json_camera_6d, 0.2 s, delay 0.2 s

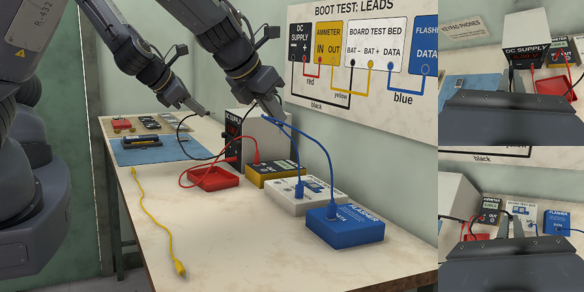R 119 -61 821, 55 65 53, 53 22 -82, 9. L -49 -93 1048, 66 51 55, 30 50 -81, 9. Base. Camera 341, 0 -97 -26
{"right": {"position": [0.119, -0.061, 0.821], "rotation": [0.649, -0.726, 0.226, 0.530, 0.219, -0.819], "gripper": 0.009}, "left": {"position": [-0.049, -0.093, 1.048], "rotation": [0.687, -0.704, -0.178, 0.298, 0.497, -0.815], "gripper": 0.009}, "base": [0.000, 0.000, 0.000]}

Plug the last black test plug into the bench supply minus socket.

{"right": {"position": [0.123, 0.010, 0.860], "rotation": [0.642, -0.727, 0.246, 0.556, 0.221, -0.801], "gripper": 0.000}, "left": {"position": [-0.037, 0.003, 1.068], "rotation": [0.686, -0.706, -0.175, 0.300, 0.493, -0.817], "gripper": 0.000}, "base": [0.000, 0.000, 0.000]}
